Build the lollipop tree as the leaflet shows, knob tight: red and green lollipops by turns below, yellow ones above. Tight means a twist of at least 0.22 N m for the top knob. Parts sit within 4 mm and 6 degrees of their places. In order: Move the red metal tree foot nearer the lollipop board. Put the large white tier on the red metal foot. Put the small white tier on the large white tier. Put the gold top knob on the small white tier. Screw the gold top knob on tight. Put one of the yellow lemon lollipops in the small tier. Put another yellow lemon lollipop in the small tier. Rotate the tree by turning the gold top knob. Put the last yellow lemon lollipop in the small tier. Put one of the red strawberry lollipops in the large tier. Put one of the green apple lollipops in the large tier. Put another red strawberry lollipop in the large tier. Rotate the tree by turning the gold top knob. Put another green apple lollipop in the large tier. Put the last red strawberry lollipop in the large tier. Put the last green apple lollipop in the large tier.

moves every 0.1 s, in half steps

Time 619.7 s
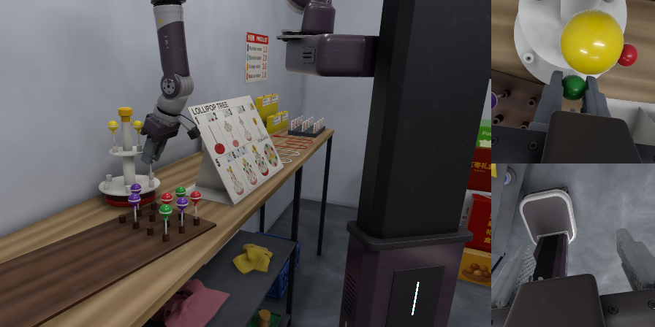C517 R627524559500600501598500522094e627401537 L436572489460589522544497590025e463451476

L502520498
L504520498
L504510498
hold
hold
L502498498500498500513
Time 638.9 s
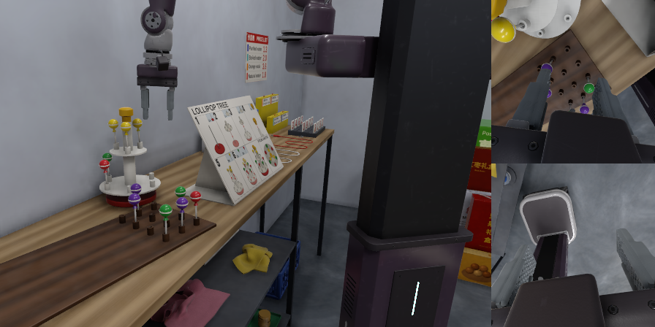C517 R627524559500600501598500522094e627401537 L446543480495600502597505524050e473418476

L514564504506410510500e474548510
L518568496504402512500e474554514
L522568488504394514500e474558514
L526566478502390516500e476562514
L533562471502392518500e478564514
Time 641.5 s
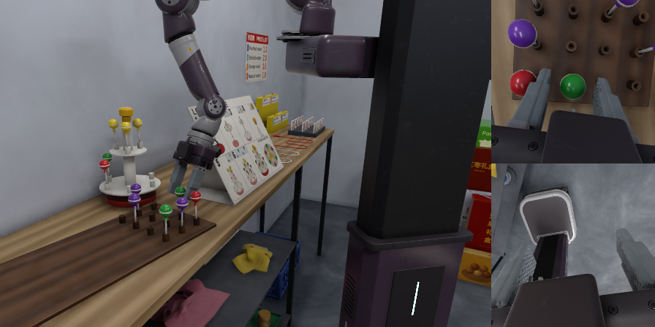C517 R627524559500600501598500522094e627401537 L463585457470588464423500564050e461468481

hold
L502498500500500500460
L502498500500498500460
L502498500502500500465
hold
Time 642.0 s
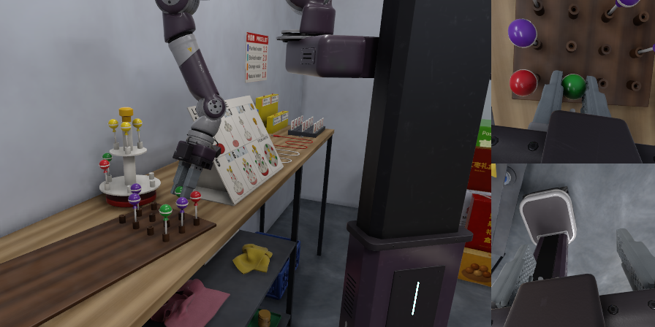C517 R627524559500600501598500522094e627401537 L463585457470588464423500564025e461468481

L502496498500500500500
L502478498
L502456500
L502438500
L502428498
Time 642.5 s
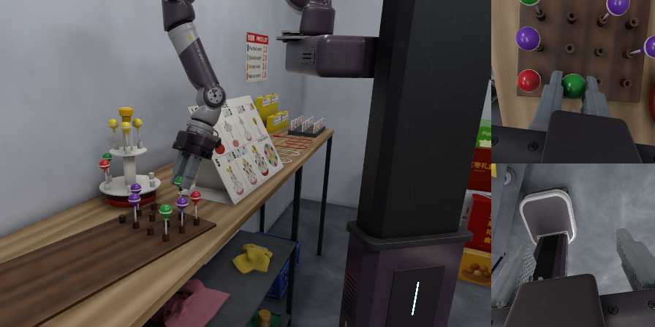C517 R627524559500600501598500522094e627401537 L463577457470588464423500564025e461459481

L496416500
L488408504
L470412513
L452422523
L441438539500502500500
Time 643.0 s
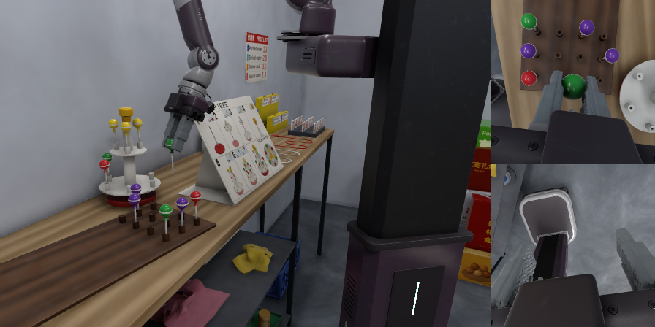C517 R627524559500600501598500522094e627401537 L456554460470588464423500564025e466434483

L437454555
L445474571502504502500
L453490583502504502500
L456500589
L462508589502504500500
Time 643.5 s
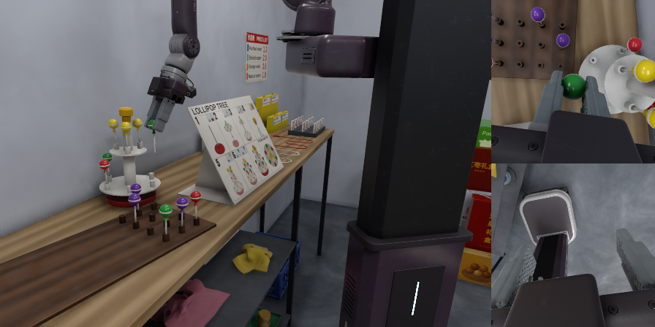C517 R627524559500600501598500522094e627401537 L441548480469588465425499566025e471428496

L471518588502506502500
L481530586502504502500
L497546580
L509558570502502502500
L505560552502504502500
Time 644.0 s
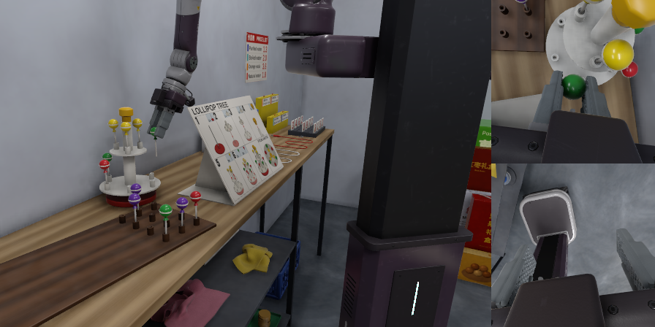C517 R627524559500600501598500522094e627401537 L438559504467588467427499568025e473441512

L495554534
L482540510
L472524492
L480510488
hold
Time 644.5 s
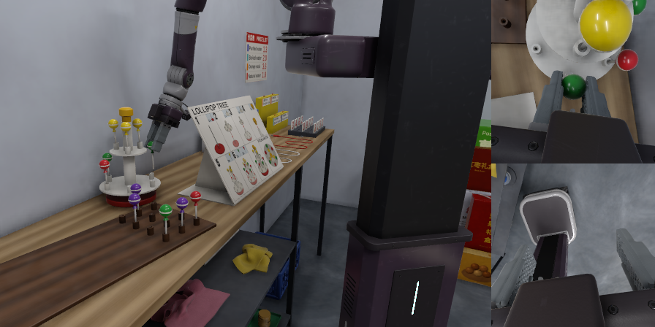C517 R627524559500600501598500522094e627401537 L433569507467589468428498569025e471452514

hold
hold
L500502498
L496506496
L496508494
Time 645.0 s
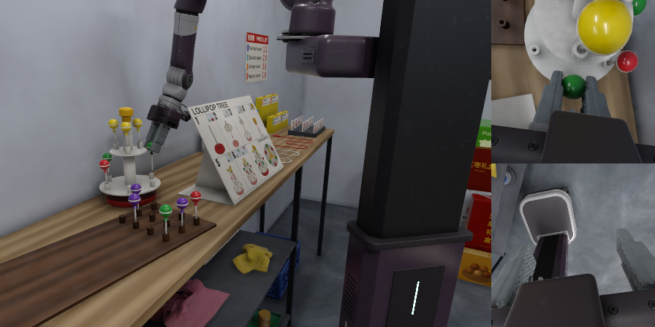C517 R627524559500600501598500522094e627401537 L433569507466588468428498569025e471453513

L500510496
L502514498
L502518500
L502520500
L502518498
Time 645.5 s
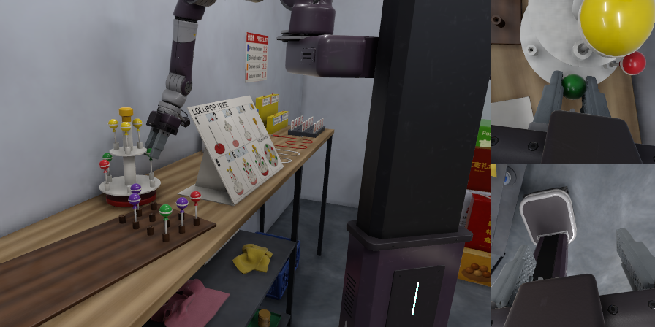C517 R627524559500600501598500522094e627401537 L432574507466588467428498569025e470458514

L504512498
hold
hold
L502500498
L502500498502500498513
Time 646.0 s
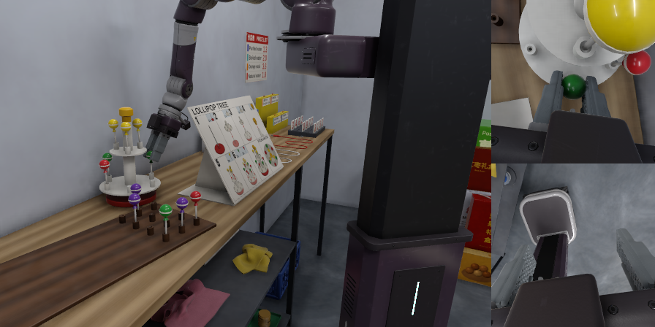C517 R627524559500600501598500522094e627401537 L432576507466588467428498569025e470459514

hold
hold
hold
L504494500
L510476506
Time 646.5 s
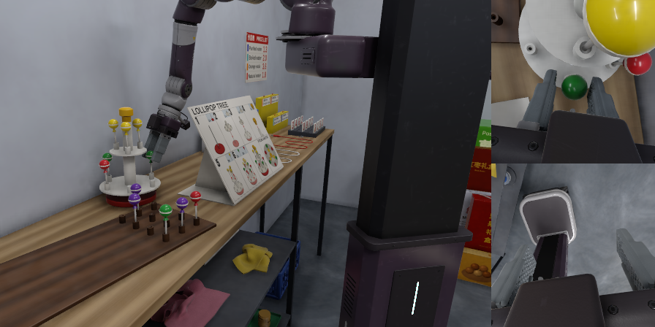C517 R627524559500600501598500522094e627401537 L432576507467589468428498569038e470459514

L516454510
L522434504
L526422492
L530414477498502500500
L535410461498504500500
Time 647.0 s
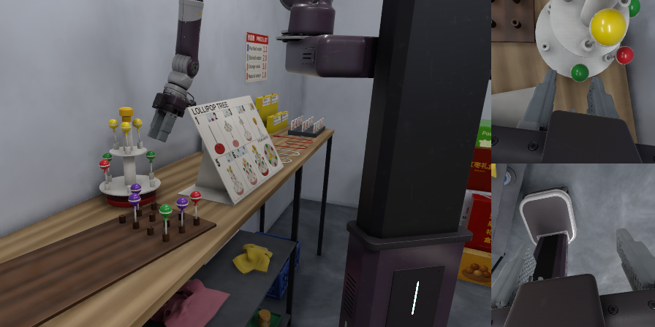C517 R627524559500600501598500522094e627401537 L438558507466589469429497570038e474440513

L541414449498504500500
L547426439498504498500
L555448429498504498500
Re500500498 L561470419498506500500e505464464
L565490415498506500500
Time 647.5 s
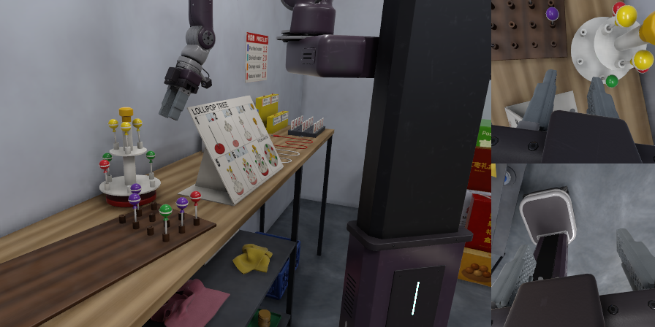C517 R627524559500600501598500522094e627401537 L451541490464588470433498574038e479421503

L567502415498506498500
L567512415498506498500
L565522419498506500500
L559538427498506500500
L555554435498506498500
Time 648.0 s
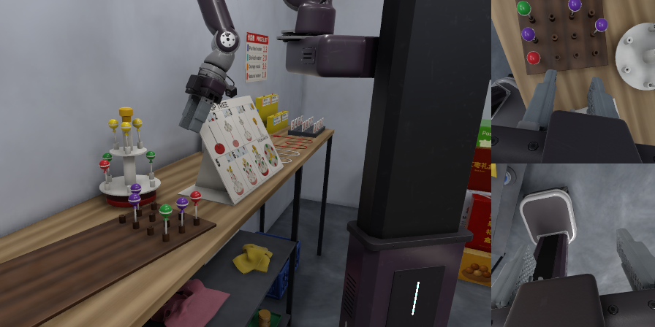C517 R627524559500600501598500522094e627401537 L468547467463588471438499578038e472430491

L547572445
L539584455500504500500
L531586461
L525580466500504500500
L512564474
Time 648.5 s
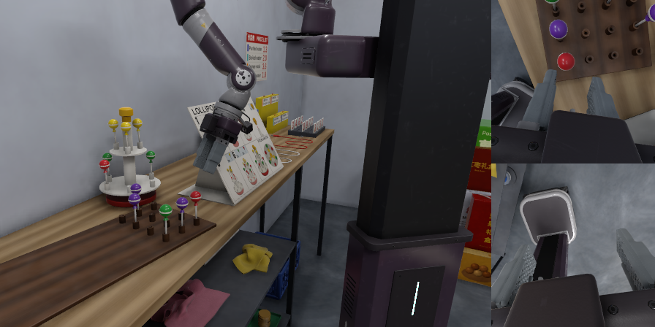C517 R627524559500600501598500522094e627401537 L478569455463589473441500580038e464460474

Re500502500 L498546482e493552468
L496524490
hold
L500498500
hold
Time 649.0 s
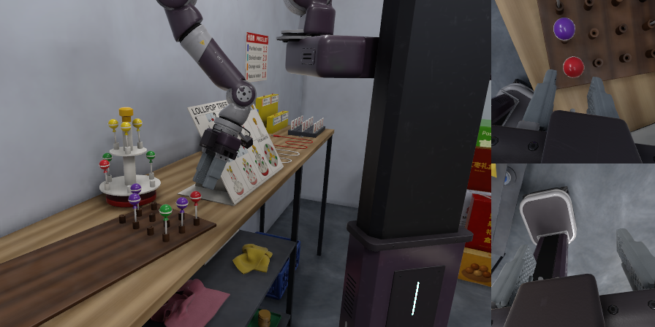C517 R627524559500600501598500522094e627401537 L477576453463589473441500581038e463467469

hold
hold
hold
L500500500
hold
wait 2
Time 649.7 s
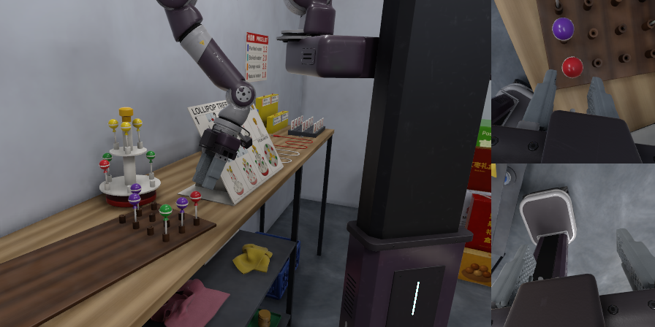C517 R627524559500600501598500522094e627401537 L477576453462589473441500581038e462467469

L496510494
L490524488
L490528486
L490526490500500502500
L490526492
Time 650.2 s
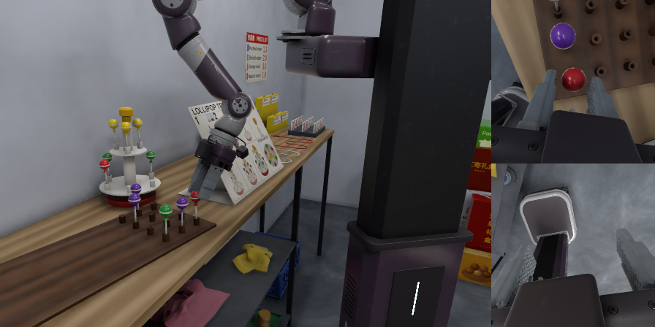C517 R627524559500600501598500522094e627401537 L474583450462588472441500581038e463471465

L492522492
L496510496
L500502498
hold
L502498500500500500462
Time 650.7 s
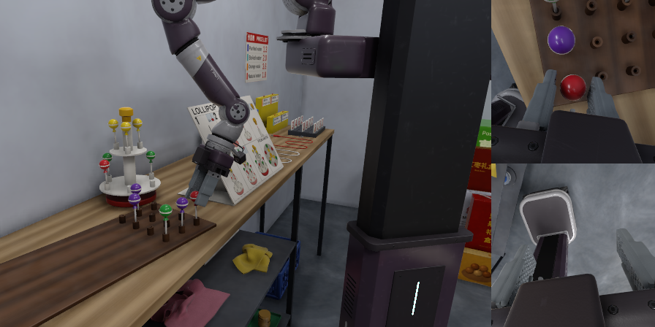C517 R627524559500600501598500522094e627401537 L473585449462588472441500581038e463474463

hold
hold
hold
L502494498
L502476498
L502454500
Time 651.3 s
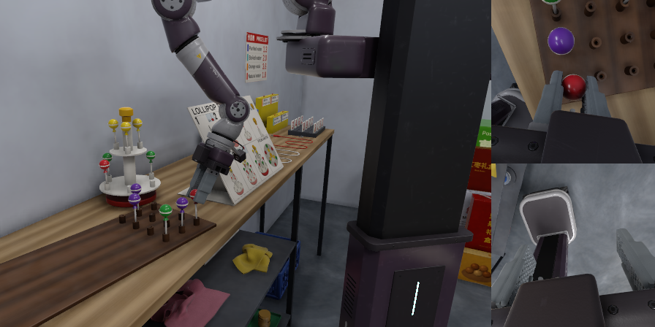C517 R627524559500600501598500522094e627401537 L473583449462588472441500581025e463472463

L502434500
L500420500
L494420508500508500500
L484430518500516500500
L474456528500526500500
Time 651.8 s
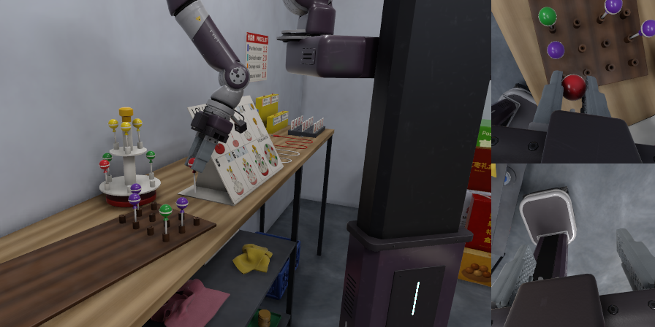C517 R627524559500600501598500522094e627401537 L472565451461588474444500583025e463451465

L465484537500534500500
L461498541502538500500
L461502543502538500500
L463504543502538502500
L465506541502538502500
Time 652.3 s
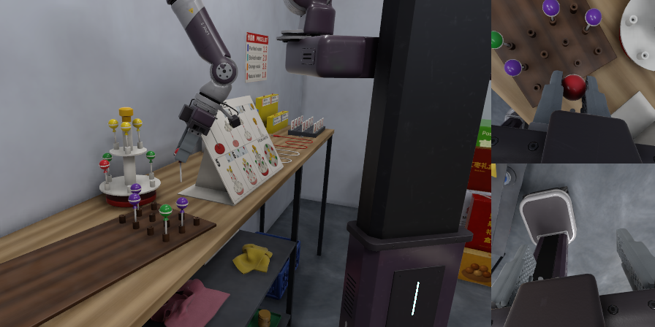C517 R627524559500600501598500522094e627401537 L461562463454588490477500597025e463447469

L465504541502538500500
L465504541502538500500
L465504541504538500500
L465504543504538500500
L467504541502538500500
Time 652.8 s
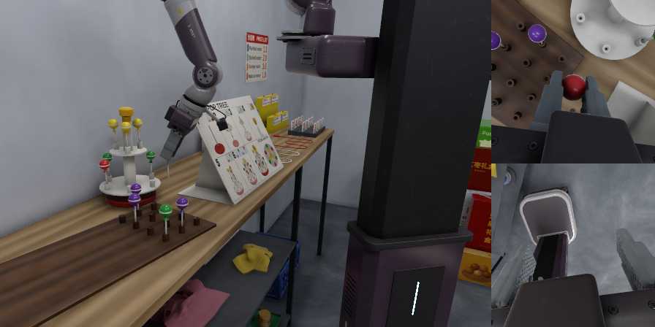C517 R627524559500600501598500522094e627401537 L452564474453588506510499600025e463446471

L467504541502536500500
L465506543502534500500
L463510545502530500500
L467516541502518500500
L471516534
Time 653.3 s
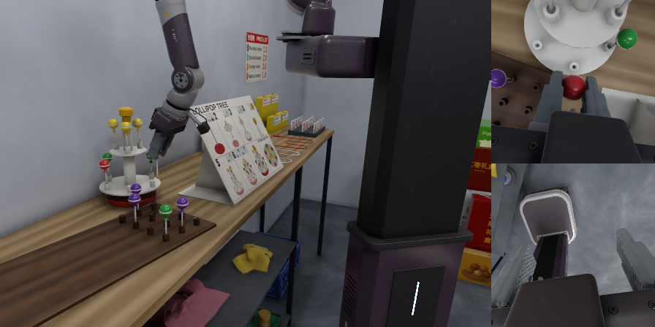C517 R627524559500600501598500522094e627401537 L441567487458588521540498591025e461447475

L486510518
hold
hold
L502496498
hold
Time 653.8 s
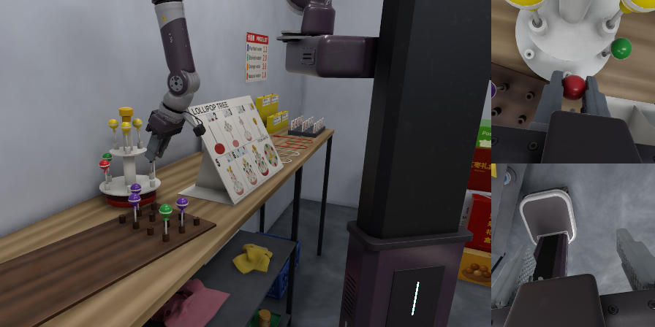C517 R627524559500600501598500522094e627401537 L439569490458588521541497591025e461449477

L496500502
L490504504
L492506502
L498510500
L502514498
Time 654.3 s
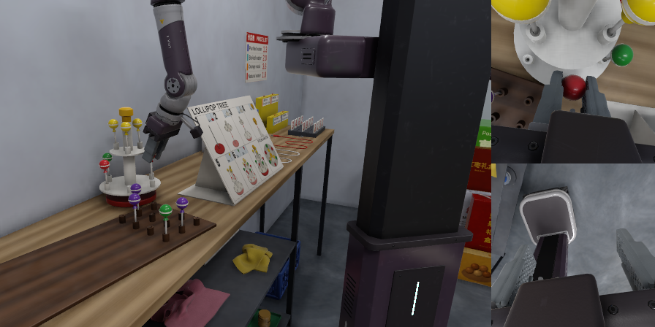C517 R627524559500600501598500522094e627401537 L437570490458588521541497591025e461451478

L504518498
L504520498
L502520498
L502510498
hold
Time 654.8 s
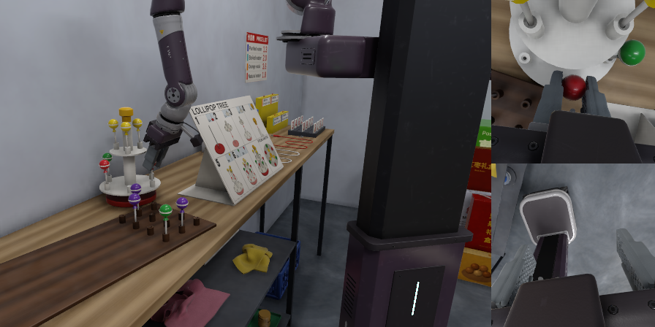C517 R627524559500600501598500522094e627401537 L437576490458588521541497591025e460456478

hold
hold
hold
L502500500500500500513
hold
hold
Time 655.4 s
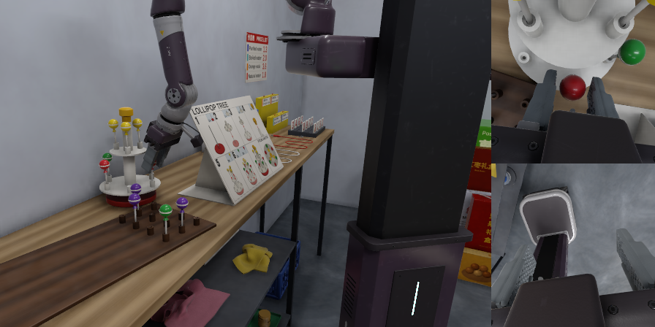C517 R627524559500600501598500522094e627401537 L437576490458588521541497591038e460456478

L502496498
L506484496
L516464492
L526456478500496500500
L533462459500486500500
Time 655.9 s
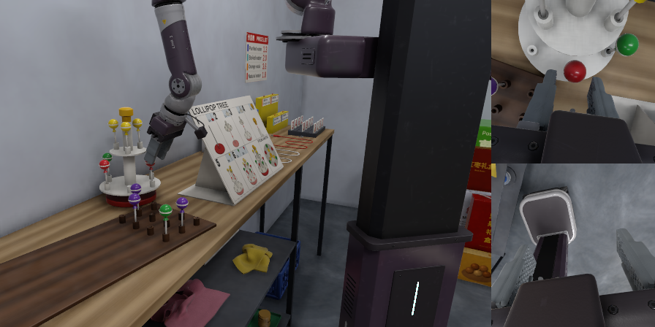C517 R627524559500600501598500522094e627401537 L441569487457588520538497592038e461450476

L537476439500476500500
L539492421498468500500
Re500502500 L542504411498464500500e495514438
L542506409498464500500
L542508407498462500500
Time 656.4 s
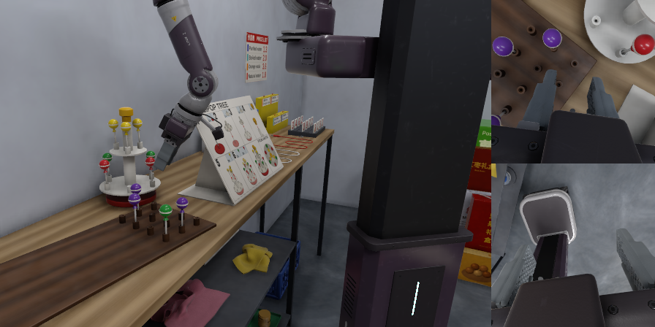C517 R627524559500600501598500522094e627401537 L450568467453588507512498599038e461450461

L544508407498462500500
L544506409498462500500
L544506409496462500500
L544508411496462500500
L543508413498462500500
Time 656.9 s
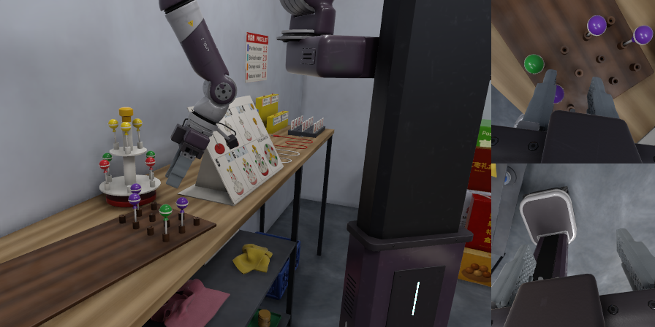C517 R627524559500600501598500522094e627401537 L462571440454588488473499596038e467454439

L529514428498470500500
L509528454498484498500
L496528478498492498500
L496512492
hold
